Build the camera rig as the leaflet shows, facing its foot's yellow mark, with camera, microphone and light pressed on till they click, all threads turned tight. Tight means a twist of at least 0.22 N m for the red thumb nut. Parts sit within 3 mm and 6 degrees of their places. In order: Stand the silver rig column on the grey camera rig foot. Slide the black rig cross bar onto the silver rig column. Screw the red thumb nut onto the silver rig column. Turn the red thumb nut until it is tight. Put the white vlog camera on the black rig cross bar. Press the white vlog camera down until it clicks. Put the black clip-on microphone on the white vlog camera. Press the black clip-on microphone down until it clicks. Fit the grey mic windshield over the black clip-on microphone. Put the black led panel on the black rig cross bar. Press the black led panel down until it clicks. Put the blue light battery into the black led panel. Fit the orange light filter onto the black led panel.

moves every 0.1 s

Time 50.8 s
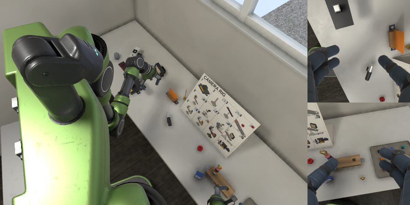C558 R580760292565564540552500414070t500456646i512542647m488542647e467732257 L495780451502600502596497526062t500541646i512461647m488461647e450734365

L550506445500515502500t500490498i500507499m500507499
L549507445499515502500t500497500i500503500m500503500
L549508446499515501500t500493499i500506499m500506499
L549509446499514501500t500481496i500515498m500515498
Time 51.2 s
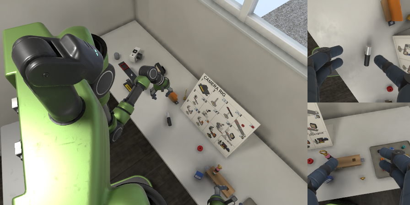C558 R580760292565564540552500414070t500456646i512542647m488542647e467732257 L511783433500600502600500510048t500533645i512467646m488467646e448734358

L549509446500514501500t500495500i500504500m500504500
L549510445500514501500t500505501i500497501m500497501
L549511446500514501500
L549512446499514501500
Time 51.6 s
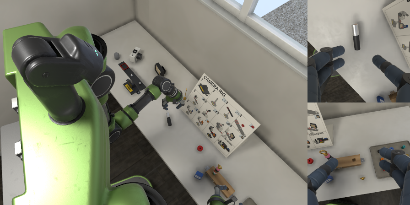C558 R580760292565564540552500414070t500456646i512542647m488542647e467732257 L527786416498600502600502494048t500533645i512468646m488468647e447734358

L549513447499515501500
L549514446499515501500
L549515447500515501500
L548517447500514501500
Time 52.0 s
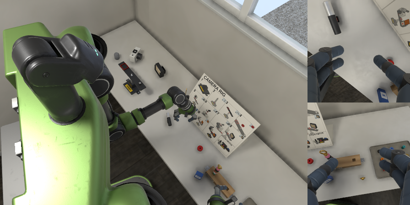C558 R580760292565565540552500414070t500456646i512542647m488542647e467732257 L543791399496600503597504478050t500534645i512467647m488467647e451734361

L548518447499514501500
L547521447499515501500
L547523449499515501500
L543525452500514501500
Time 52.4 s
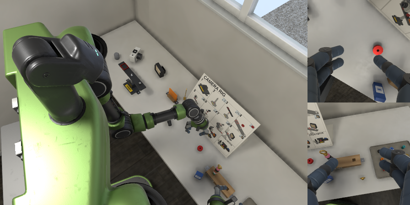C558 R580760292565564540552500414070t500456646i512542647m488542647e467732257 L559798382495600503592506462050t500534645i512467647m488467647e461733363

L538525458500513501500
L530523466500511501500
L522519475499509500500
L513512485
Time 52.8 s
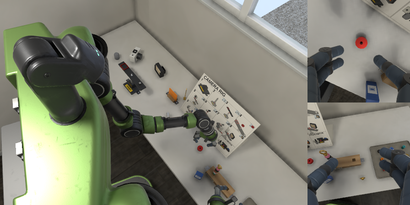C558 R580760292565565540552500414070t500456646i512542647m488542647e467732257 L569806371494600504587507451050t500534645i512467647m488467647e472731364

L505506493
hold
hold
hold
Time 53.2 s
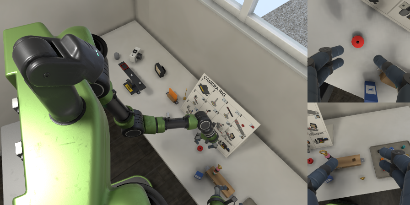C558 R580760292565564540552500414070t500456646i512542647m488542647e467732257 L569807370494600503586507450050t500534645i512467647m488467647e474731364

hold
hold
L499500501
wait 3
L498507501
L498515502
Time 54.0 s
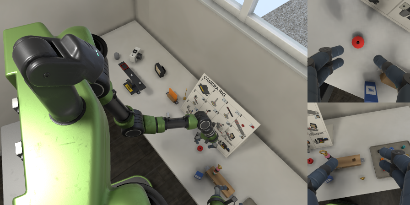C558 R580760292565564540552500414070t500456646i512542647m488542647e467732257 L569807371494600503587507450050t500534645i512467647m488467647e474731364

L497525502
L497530503
L496534502
L496534502
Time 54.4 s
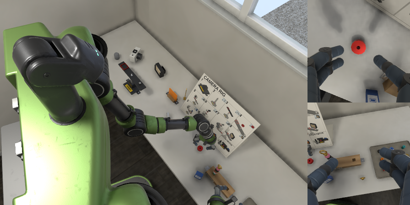C558 R580760292565564540552500414070t500456646i512542647m488542647e467732257 L569816371494600503586507450050t500534645i512467647m488467647e477730365

L497531501
L498526501t500496500i500504500m500504500
L498520500t500495499
L499514500t500498500i500503500m500503500
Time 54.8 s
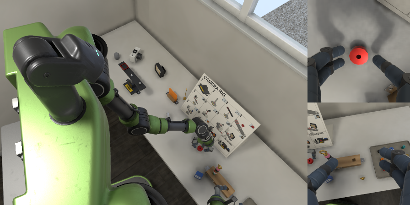C558 R580760292565564540552500414070t500456646i512542647m488542647e467732257 L568826372494600503587507450044t500531645i512470647m488469647e481728365

Lt500494499i500505499m500505499
Lt500488498i500510498m500510498
Lt500500501i500500501m500500501
Lt500500502i500502501m500502501
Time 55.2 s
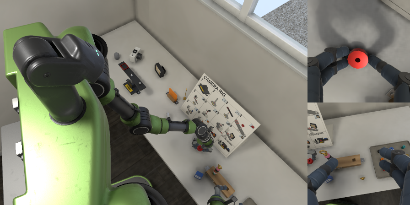C558 R580760292565564540552500414070t500456646i512542647m488542647e467732257 L568828372494600503587507450030t500523644i512476646m488476646e482728366

Lt500498502i500503501m500503501
L498500500i500505500m500505500
Lt500495500i500505500m500505500
Lt500495500i500505500m500505500
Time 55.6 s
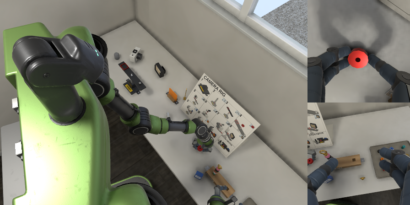C558 R580760292565564540552500414070t500456646i512542647m488542647e467732257 L568827372495600503587506450027t500523646i512478647m488478647e482728366

L498501500t500494498i500503499m500504499
Lt500486495i500509497m500509497
Lt500479491i500515494m500515494
Lt500479491i500516494m500516494
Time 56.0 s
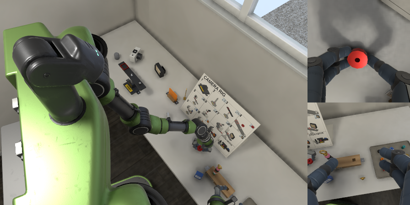C558 R580760292565564540552500414070t500456646i512542647m488542647e467732257 L568828372494600503587506450023t500520645i512480646m488480646e482728366

Lt500479491i500517494m500517494
hold
Lt500480492
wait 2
L499493500
L499485500
L497469500
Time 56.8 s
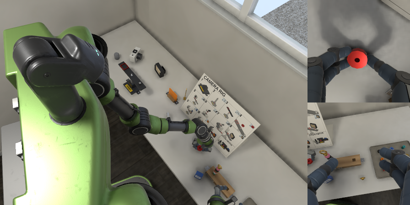C558 R580760292565564540552500414070t500456646i512542647m488542647e467732257 L568826372494600503586507450023t500520645i512480646m488480646e481728365

L494456500
L488447499500499500500
L482444499500498500500
L476445498500497500500
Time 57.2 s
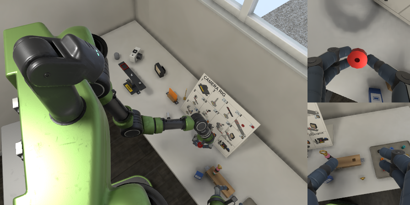C558 R580760292565564540552500414070t500456646i512542647m488542647e467732257 L565811372495600503587506451023t500520645i512480646m488480646e471731364

L473448498500497500500
L474455498500497501500
L477463498
L485476499
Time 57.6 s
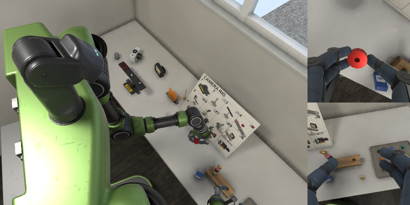C558 R580760292565564540552500414070t500456646i512542647m488542647e467732257 L557796371495600503588506454023t500520645i512480646m488480646e460733362

hold
L497495500
hold
hold
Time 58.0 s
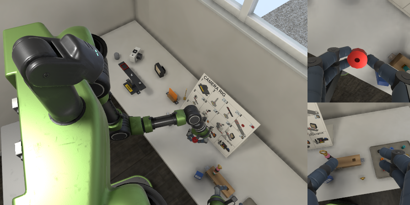C558 R580760292565564540552500414070t500456646i512542647m488542647e467732257 L556793371494600503588507454023t500520645i512480646m488480646e458734362

hold
B499503503
B497511512
B493523525
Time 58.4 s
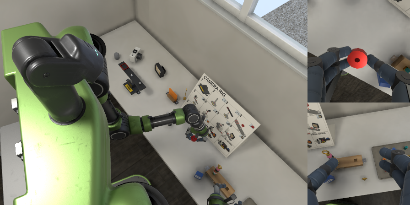C558 R579760295564564541554501416070t500456646i512542647m488542647e466732259 L553793374493600503589507456023t500520645i512480646m488480646e457734363

B490535539
L495500505499499499500 B486546550
B483555560
B480561567
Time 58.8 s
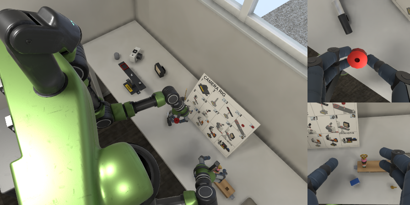C558 R565760331558565550566500424070t500456646i512542647m488542647e460731275 L528793406493600502595507470023t500520645i512480646m488480646e437734377

B478564572
B478565573
B478564572
B480560568
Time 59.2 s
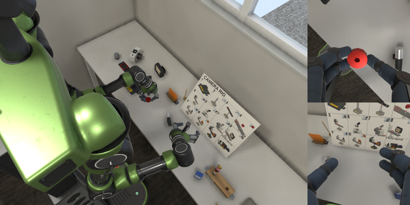C558 R537760375546565561579500439070t500456646i512542647m488542647e447732299 L486793440494600500599506490023t500520645i512480646m488480646e403734394

B482554562
B485546553
B488537541
B492525528
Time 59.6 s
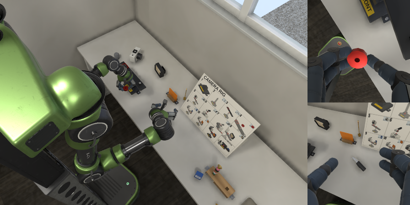C558 R514760401538565566587500451070t500456646i512542647m488542647e434732314 L453793458494600499600506504023t500520645i512480646m488480646e376734401

B497513514
Lt500481493m500518493
hold
hold
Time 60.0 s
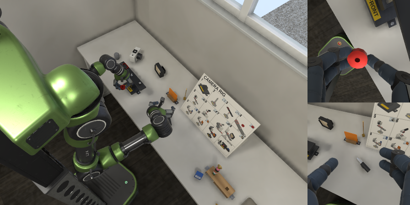C558 R513760403536564567588500452070t500456646i512542647m488542647e432732317 L451793459493600499600507506023t500520645i512480646m488480646e372734402

hold
hold
L501495508
L509491517500499500500
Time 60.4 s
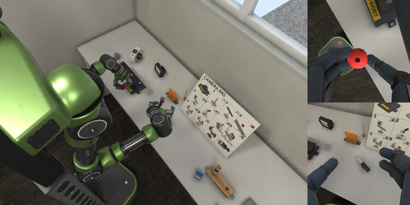C558 R512760403536564567588500452070t500456646i512542647m488542647e432732317 L451792461494600499600506506023t500520645i512480646m488480646e372734402

L519485529500498500500
L525482537500497500500
L528481542500497500500
L527484543501497500500
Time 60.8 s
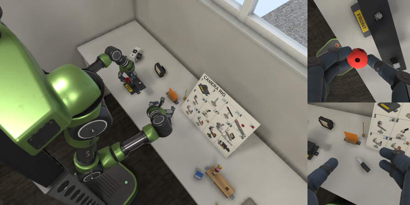C558 R512760404536565567588500452070t500456646i512542647m488542647e432732317 L459788472493600499599507509023t500520645i512480646m488480646e380732411

L523490537501497500500
L517497529
L512503520
L508506513
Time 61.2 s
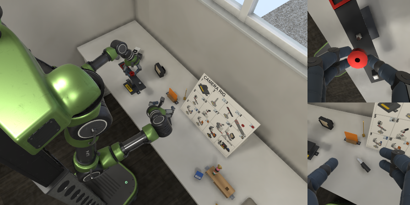C558 R512760403536564567588500452070t500456646i512542647m488542647e431732317 L465787482493600499599507511023t500520645i512480646m488480646e389728419

L504505507500499500500
hold
hold
L499500499
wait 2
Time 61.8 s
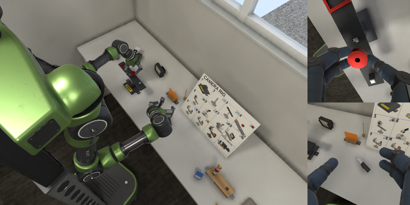C558 R512760403536564567588500452070t500456646i512542647m488542647e432732317 L466788483493600499599507512023t500520645i512480646m488480646e390727421

hold
hold
L501499498
hold
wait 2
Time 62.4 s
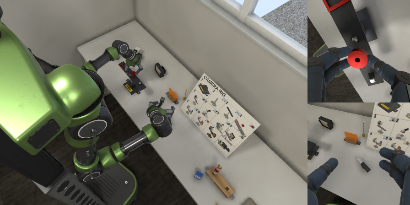C558 R512760403536564567588500452070t500456646i512542647m488542647e432732317 L466788483493600499599507512023t500520645i512480646m488480646e391727421

hold
L494501507500503499500
L489503514500505499500
L488506515500505499500
L491508511
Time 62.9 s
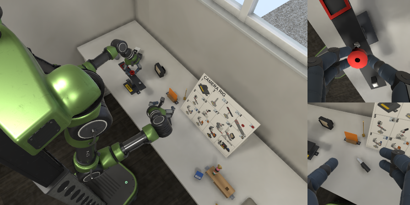C558 R512760403536564567588500452070t500456646i512542647m488542647e432732317 L464789486494600499599506508023t500520645i512480646m488480646e390727423

L495508505501502500500
L497508502
L499507500
L499507499
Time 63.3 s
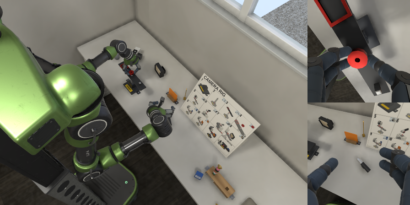C558 R512760403536564567588500452070t500456646i512542647m488542647e431732317 L463792488494600500600506506023t500520645i512480646m488480646e390726423

L500507499
L499506500
L499505500
L499504499
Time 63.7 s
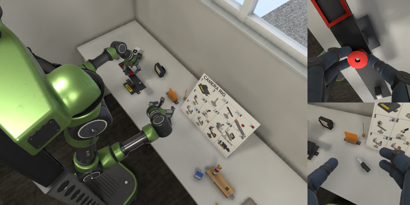C558 R512760403536564567588500452070t500456646i512542647m488542647e432732317 L463794488494600500600506506023t500520645i512480646m488480646e390726424

hold
hold
hold
L499503498499521500500
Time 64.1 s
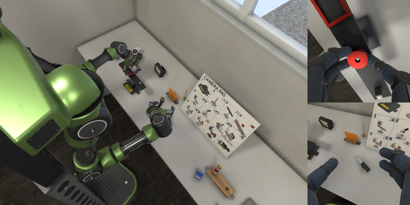C558 R512760403536564567588500452070t500456646i512542647m488542647e432732317 L463794488494600500600506506023t500520645i512480646m488480646e391726424

L499503498499543500500
L498503497500561500500
L499503497500568500500
L498503497499570500500
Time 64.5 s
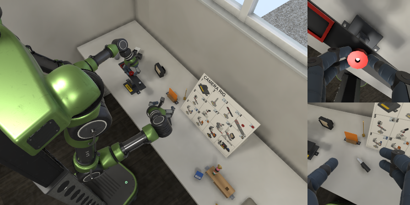C558 R512760403536564567588500452070t500456646i512542647m488542647e432732317 L463794487494600504589507455023t500520645i512480646m488480646e394723429

L498502497499571500500
L497502497499571500500
L497502497499570500500
L497502497499570501500
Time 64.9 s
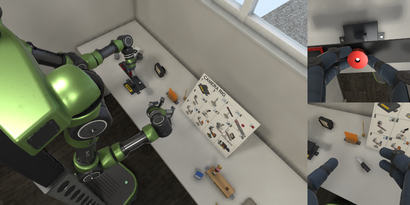C558 R512760403536564567588500452070t500456646i512542647m488542647e432732317 L463794487499600508532508406023t500520645i512480646m488480646e402716438

L497502497499570501500
L497502497499571501500
L496502498499571501500
L497502498499571501500
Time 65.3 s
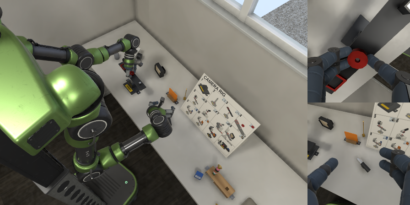C558 R512760403536564567588500452070t500456646i512542647m488542647e432732317 L463794487504600507457508410023t500520645i512480646m488480646e410708442

L496502499500570502500
L497502499500570502500
L497503500500571501500
L497503500500571501500
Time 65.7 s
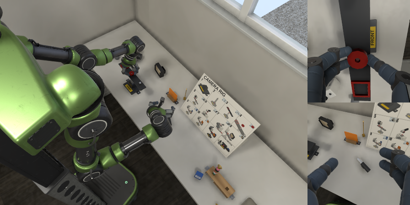C558 R512760403536564567588500452070t500456646i512542647m488542647e432732317 L463794487507600502407507465023t500520645i512480646m488480646e414708439

L497503500500571501500
L497502500501571501500
L498503500501571501500
L498503500501571501500t500481493i500517493
